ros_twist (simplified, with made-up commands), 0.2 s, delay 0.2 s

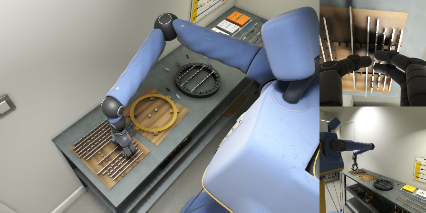R 593 196 67, 0 -1 -100, -100 4 0, 3, tips 0 -14 159, 15 12 160, -15 12 161. Camera 45 555 1233, 40 -47 -79, -76 -65 0

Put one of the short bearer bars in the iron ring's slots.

twist: {linear: {x: -0.003, y: 0.025, z: -0.016}, angular: {x: 0.00, y: 0.00, z: 0.00}}
gripper: {position: 0.003}
thumb: {thumb_x: 0.000, thumb_y: 0.000, thumb_z: 0.000}
index: {index_x: 0.000, index_y: 0.000, index_z: 0.000}
middle: {middle_x: 0.000, middle_y: 0.000, middle_z: 0.000}
